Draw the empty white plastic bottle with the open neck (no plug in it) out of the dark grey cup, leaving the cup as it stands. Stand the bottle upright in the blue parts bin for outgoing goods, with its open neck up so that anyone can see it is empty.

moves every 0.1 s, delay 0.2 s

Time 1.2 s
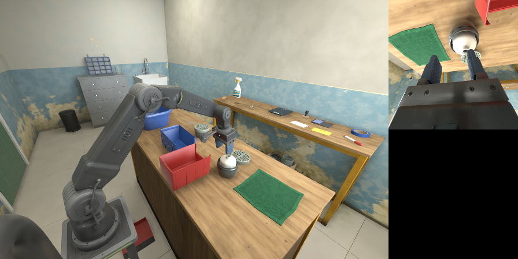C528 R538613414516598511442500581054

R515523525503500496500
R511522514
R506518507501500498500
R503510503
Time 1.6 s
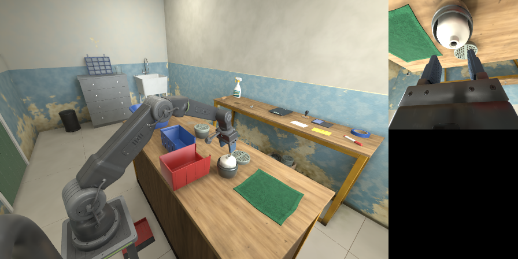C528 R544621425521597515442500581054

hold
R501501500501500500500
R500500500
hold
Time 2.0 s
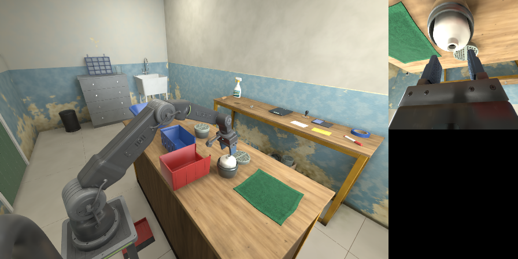C528 R545624426522596516442500581054

R501504500
R503511501
R504518502
R505521503
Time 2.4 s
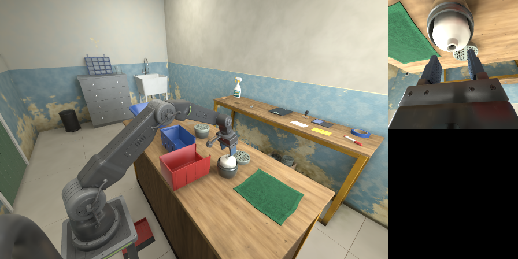C528 R545626426522596516442500581054

R504519503
R503513502
R502507501
R501504500
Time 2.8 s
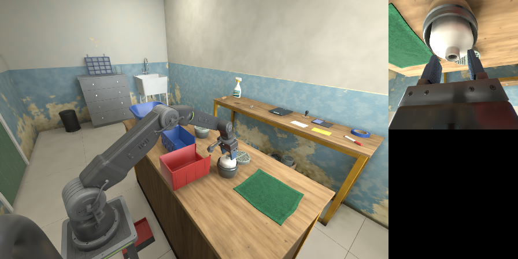C528 R547633428522596516442500581054

hold
R500500500500500500460
R500499500500500500460
R500499500500500500460
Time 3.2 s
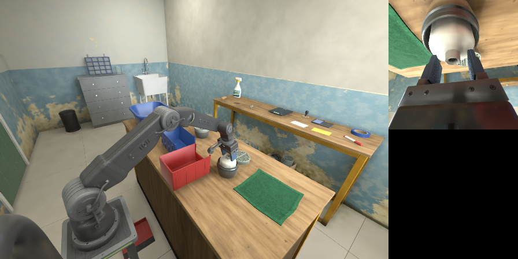C528 R547635428522596516442500581054

R500500500500500500460
R500500500500500500461
hold
hold
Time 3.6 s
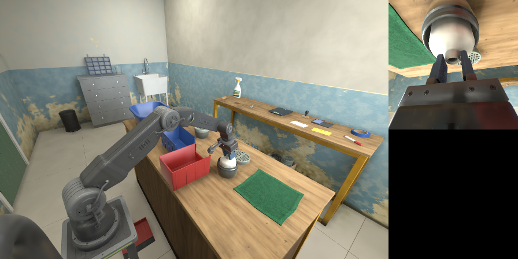C528 R547635428522596516442500581027

hold
R500491500
R500480500
R500465500
R500456501
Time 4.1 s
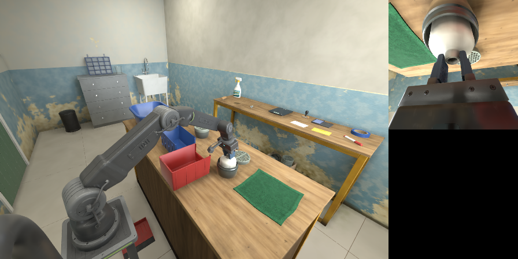C528 R547631428522596516442500581027

R499449502
R496448504
R486457515
R475470528
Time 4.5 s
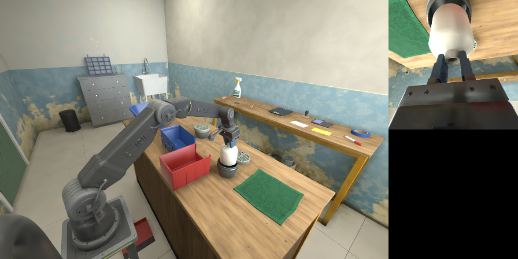C528 R547611428522596516442500581027

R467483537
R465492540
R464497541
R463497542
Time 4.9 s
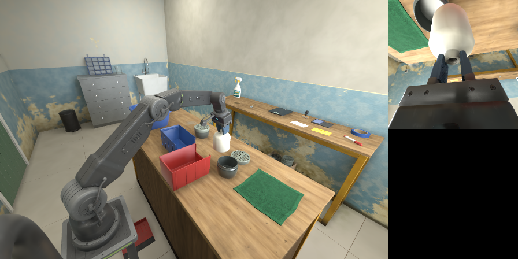C528 R536602440522596516442500581027

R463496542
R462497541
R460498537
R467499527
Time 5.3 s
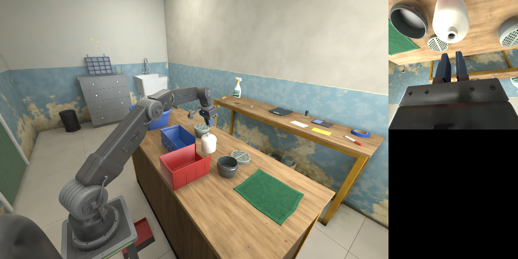C528 R520600457522596516442500581009

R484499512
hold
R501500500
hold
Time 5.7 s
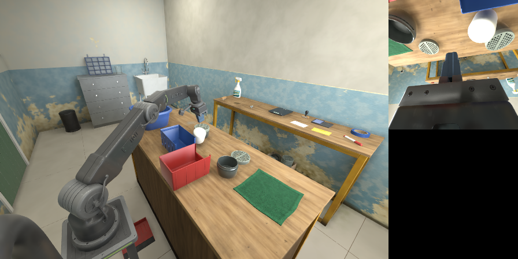C528 R509600466522596516442500581000

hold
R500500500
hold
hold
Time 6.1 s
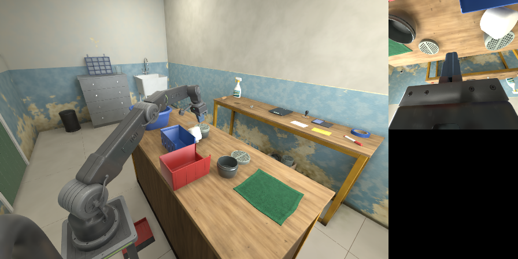C528 R510600466522596516442500581000

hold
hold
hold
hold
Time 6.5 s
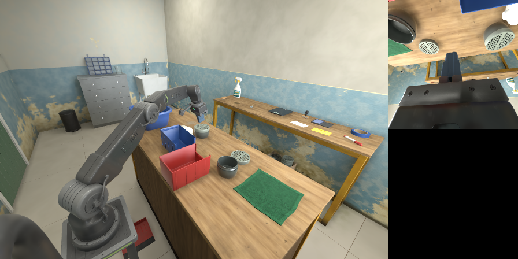C528 R509600466522596516442500581000

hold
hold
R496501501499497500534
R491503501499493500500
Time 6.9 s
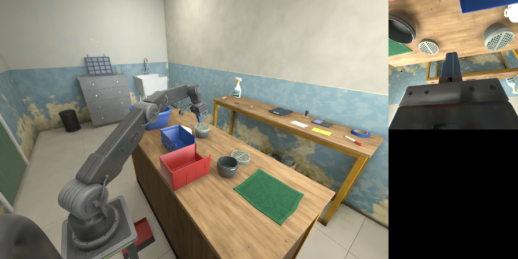C528 R509600466522596516442500581000

R485505503498489500500
R481506503497486500500
R477508504496483500500
R476508504496482500500
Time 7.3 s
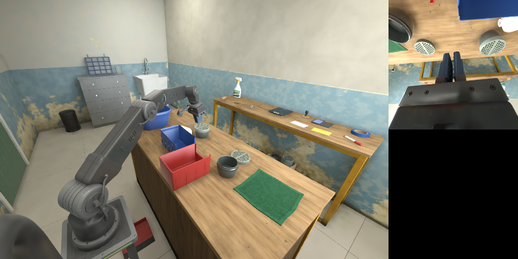C528 R505602467520597516433502574011

R475509504496482501500
R475508504496482501500
R475508504496481500500
R476509504497481500500
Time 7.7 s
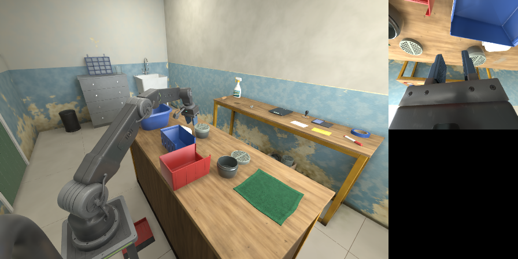C528 R493605469515598515414505551034

R475509504497482500500
R475508504496482501500
R475508504496481501500
R476509504496482500500
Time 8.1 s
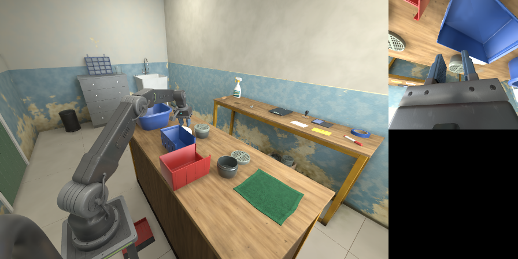C528 R483609470511598514404507525034

R475509504496482500500
R476508504496482500500
R476508503496481500500
R476509503496481500500
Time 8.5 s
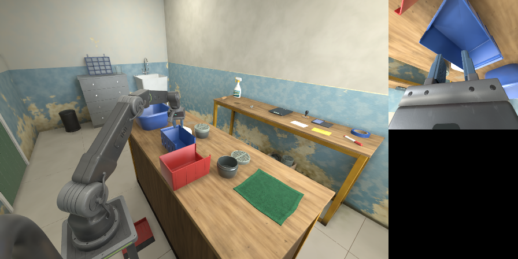C528 R474612472508599511400508501034

R475509504496482501500
R476508504496482501500
R476508504497482500500
R478511503497483500500
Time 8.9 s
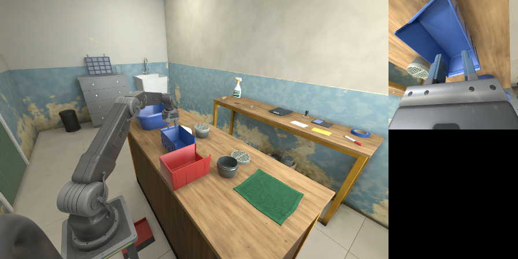C528 R463616473505600507404507474034

R484515502497485500500
R491519501497487500500
R496518501498490500500
R498515500499494501500
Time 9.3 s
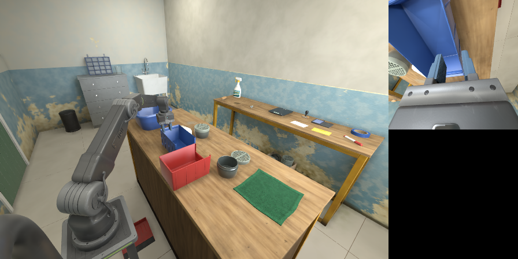C528 R455621474504600503413505451034

R500507500
R500503500
R500500500500500500500
hold
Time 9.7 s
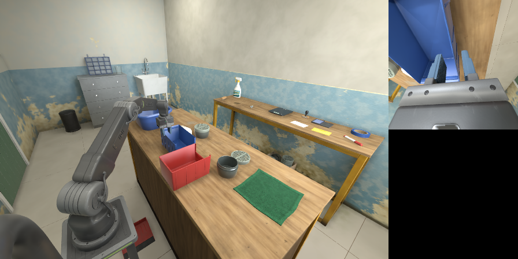C528 R455626474503600502417504445034

R500501500
R501509500
R501518500
R501524500
R501525500
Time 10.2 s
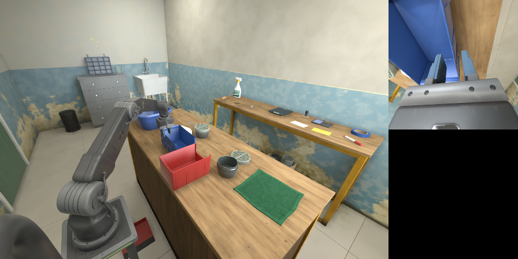C528 R455629474503600502417504445034

R501521500
R501514500
R501507500
hold
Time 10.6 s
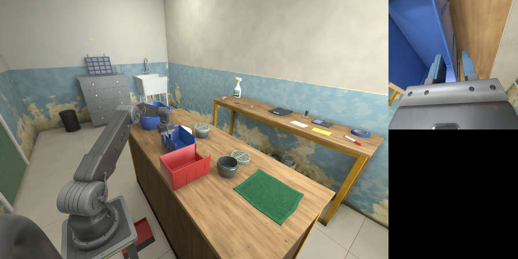C528 R455638474503600502417504445034

R500500501
R499500501500500500466
hold
hold
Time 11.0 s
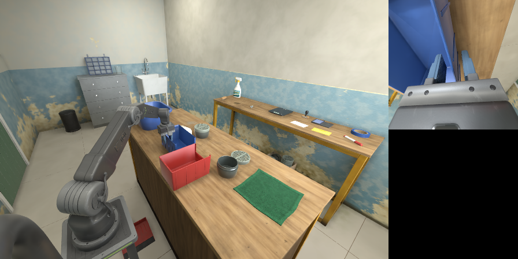C528 R455639474503600502417504445034

hold
hold
hold
hold
